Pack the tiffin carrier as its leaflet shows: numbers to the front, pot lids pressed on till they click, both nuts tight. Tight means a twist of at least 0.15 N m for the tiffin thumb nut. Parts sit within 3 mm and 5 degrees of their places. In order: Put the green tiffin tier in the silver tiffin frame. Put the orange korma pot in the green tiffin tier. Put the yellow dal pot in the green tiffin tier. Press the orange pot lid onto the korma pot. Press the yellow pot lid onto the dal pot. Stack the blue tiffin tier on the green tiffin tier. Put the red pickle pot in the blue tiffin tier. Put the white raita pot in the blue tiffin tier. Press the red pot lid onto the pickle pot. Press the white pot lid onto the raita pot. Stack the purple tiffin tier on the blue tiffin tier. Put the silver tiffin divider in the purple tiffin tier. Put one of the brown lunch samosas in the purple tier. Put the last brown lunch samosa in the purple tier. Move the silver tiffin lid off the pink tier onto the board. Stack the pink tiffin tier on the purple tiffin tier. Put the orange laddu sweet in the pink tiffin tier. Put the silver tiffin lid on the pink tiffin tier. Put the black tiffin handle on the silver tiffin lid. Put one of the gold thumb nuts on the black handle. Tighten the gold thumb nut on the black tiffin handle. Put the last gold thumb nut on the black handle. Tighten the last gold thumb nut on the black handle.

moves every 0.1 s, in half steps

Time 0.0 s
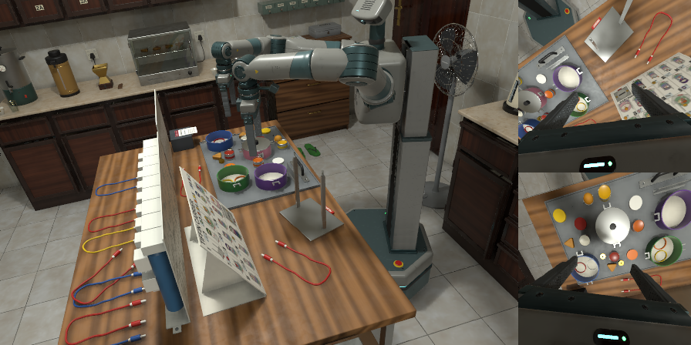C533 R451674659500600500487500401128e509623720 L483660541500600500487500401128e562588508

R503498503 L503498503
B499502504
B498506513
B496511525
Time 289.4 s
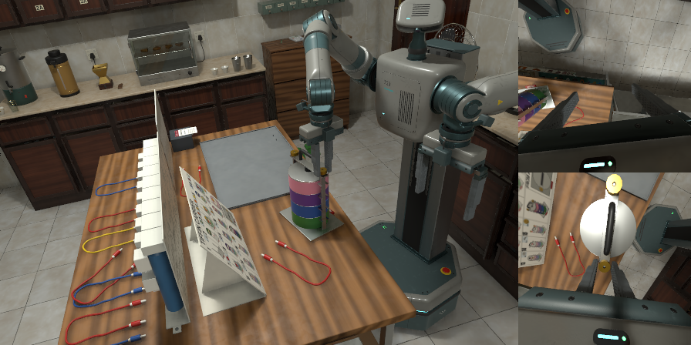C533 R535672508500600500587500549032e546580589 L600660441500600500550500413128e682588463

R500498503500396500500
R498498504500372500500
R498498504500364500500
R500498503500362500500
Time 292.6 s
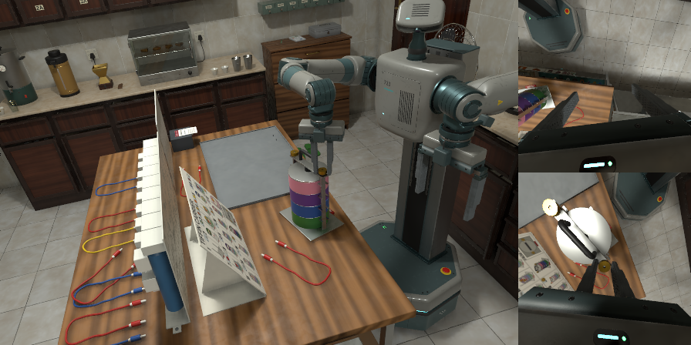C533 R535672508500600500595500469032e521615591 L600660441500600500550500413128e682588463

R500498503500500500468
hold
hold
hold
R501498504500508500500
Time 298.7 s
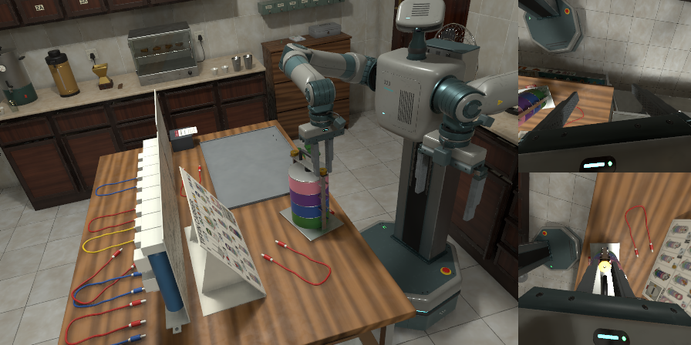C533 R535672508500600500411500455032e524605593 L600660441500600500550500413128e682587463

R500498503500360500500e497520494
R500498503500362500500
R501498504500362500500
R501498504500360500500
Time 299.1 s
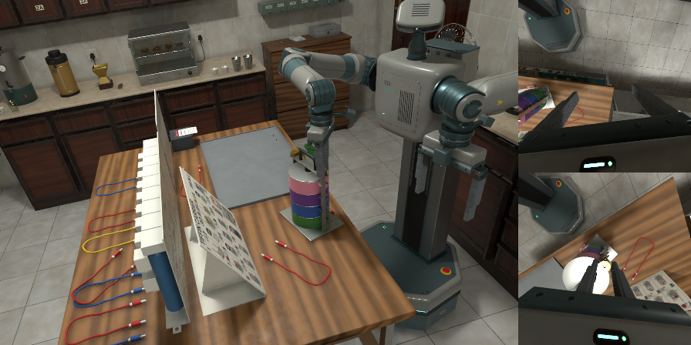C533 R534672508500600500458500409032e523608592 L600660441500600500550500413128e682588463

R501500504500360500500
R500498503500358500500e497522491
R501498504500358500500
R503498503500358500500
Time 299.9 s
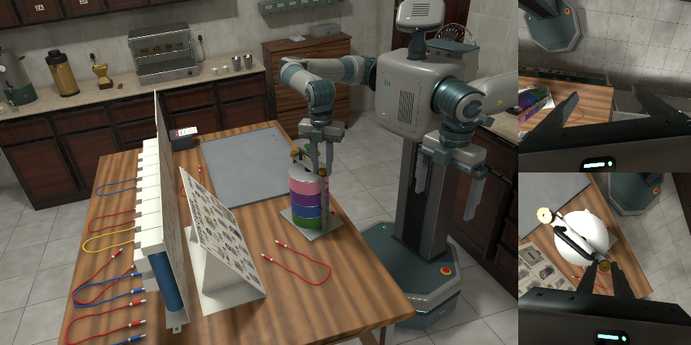C533 R534672508500600500593500463032e521615591 L600660441500600500550500413128e682588463

hold
hold
hold
hold
R500498503500500500468
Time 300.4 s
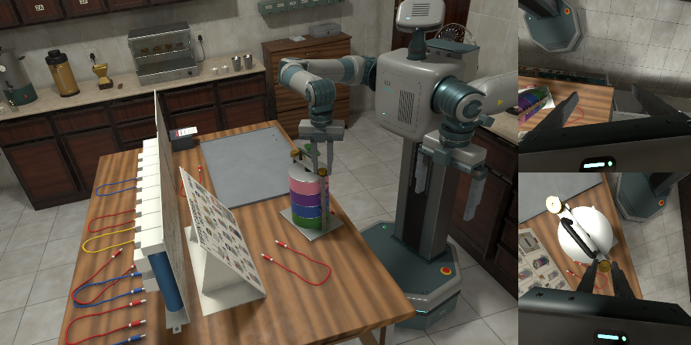C533 R535672508500600500596500474032e521615591 L600660441500600500550500413128e682588463

hold
hold
hold
R500498503500506500500
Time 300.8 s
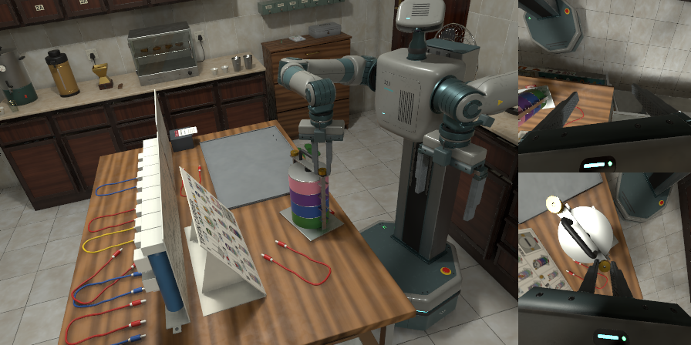C533 R535672508500600500596500474027e521615591 L600660441500600500550500413128e682588463

R500498503500540500500
R500498503500582500500
R500498503500616500500e509482497
R500498503500634500500
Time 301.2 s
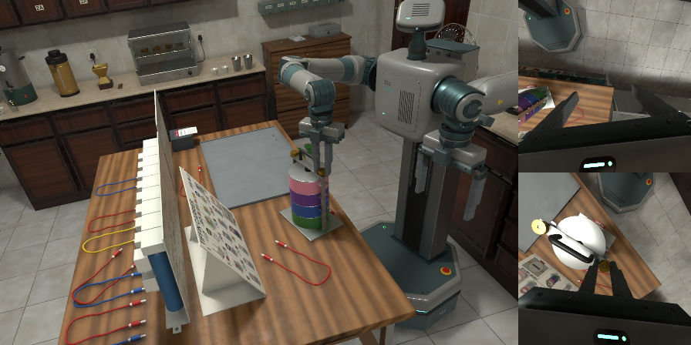C533 R535672508500600500576500435027e521614591 L600660441500600500550500413128e682588463

R500498503500640500500
R500498503500642500500
R500498503500642500500
R500498503500642500500
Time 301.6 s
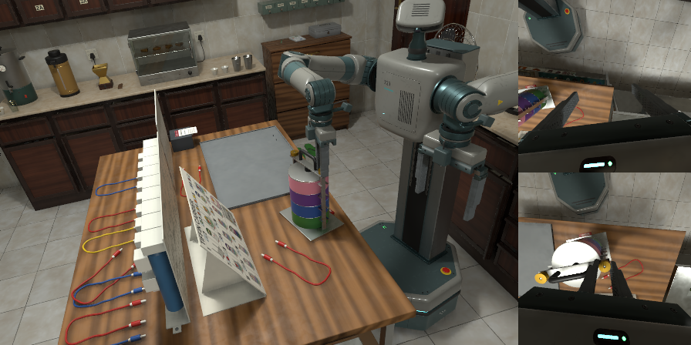C533 R535672508500600500508500400027e522611592 L600660441500600500550500413128e682588463

R500498503500642500500
R500498503500642500500e513474499
R501498504501642501500
R501498504501642501500
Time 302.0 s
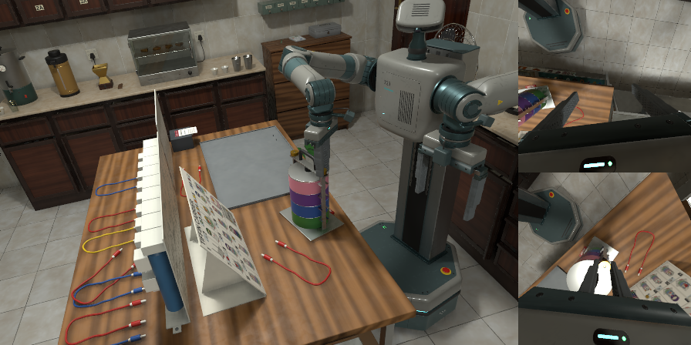C533 R535672508500600500443500418027e523606593 L600660441500600500550500413128e682588463

R501498504501642501500
R501498504500642500500
R501498504500642500500
R501498504500642500500
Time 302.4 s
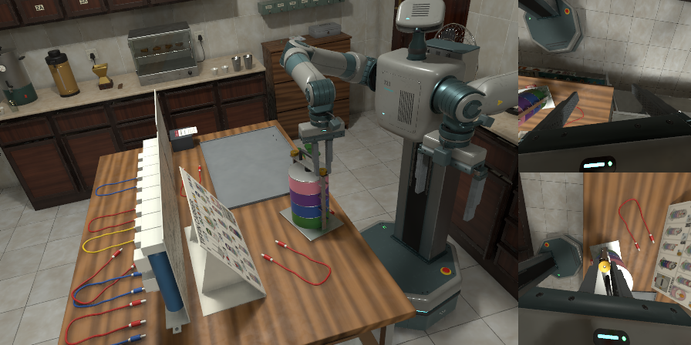C533 R535672507500600500400500492027e525602593 L600660441500600500550500413128e682588463

R501498504500642500500e521470494
R501498504500642500500
R501498504500644500500
R501498504500644500500
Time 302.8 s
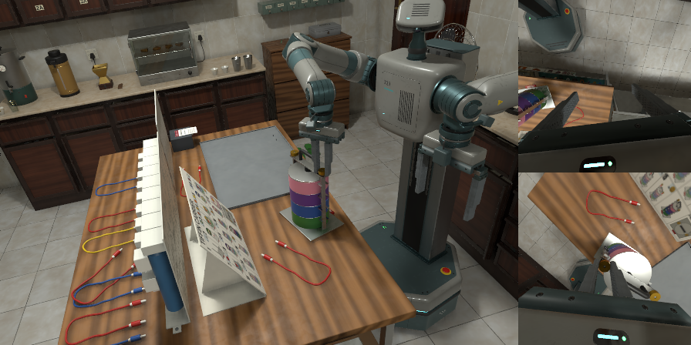C533 R534672507500600500424500565027e528597593 L600660441500600500550500413128e682588463

R501498504500642500500
R501498504500642500500
R501498504500642500500e534468487
R501498504500642500500
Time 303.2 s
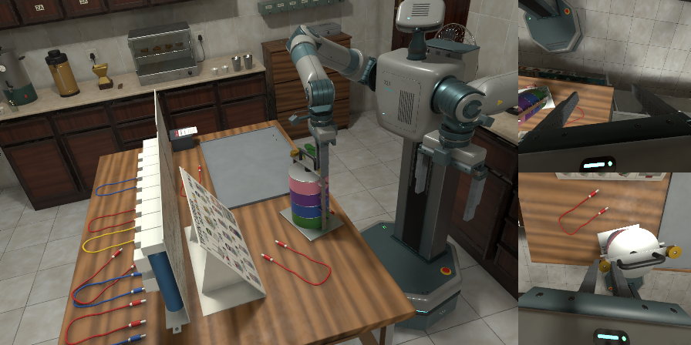C533 R534672508500600500493500600027e532591593 L600660441500600500550500413128e682588463

R501498504500642500500
R501498504500642500500
R503498503500642500500
R503498503500638500500
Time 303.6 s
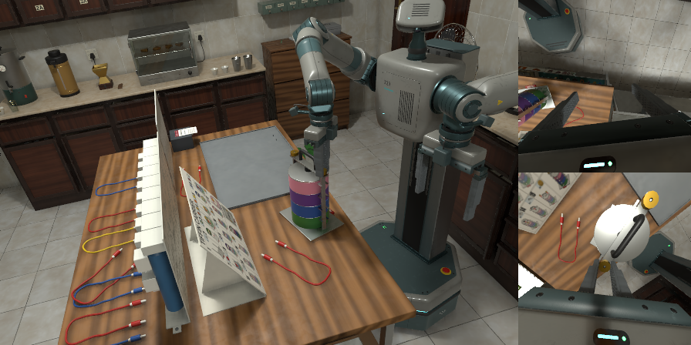C533 R534672508500600500558500582027e538585592 L600660441500600500550500413128e682588463

R503498503500604500500
hold
hold
hold
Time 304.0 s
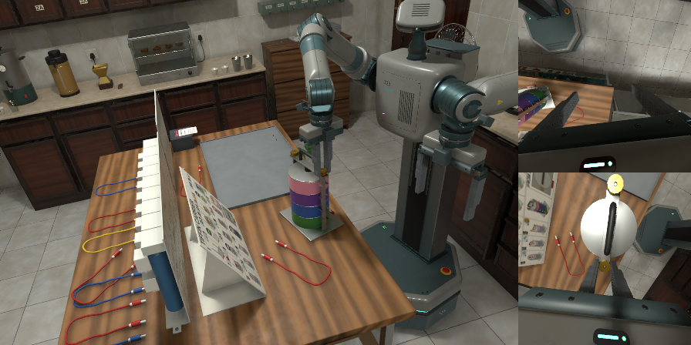C533 R534673508500600500588500548027e542582591 L600660441500600500550500413128e682588463

hold
hold
R501496504500500500510
R501496504500500500505
hold
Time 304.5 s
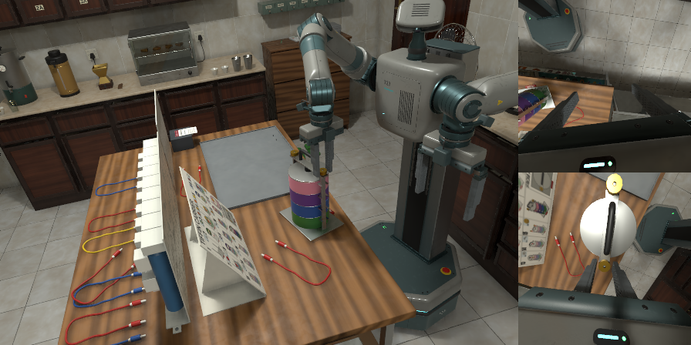C533 R535672508500600500588500548037e542582591 L600660441500600500550500413128e682588463

R500498503
R500498503500480500500
R500498503500438500500
R500498503500398500500
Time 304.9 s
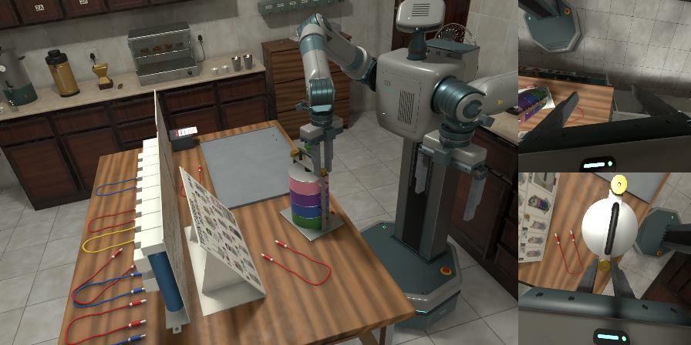C533 R535672508500600500585500552032e541583591 L600660441500600500550500413128e682588463

R500500503500374500500
R500498503500364500500
R501498504500360500500
R501498504500358500500e470538500
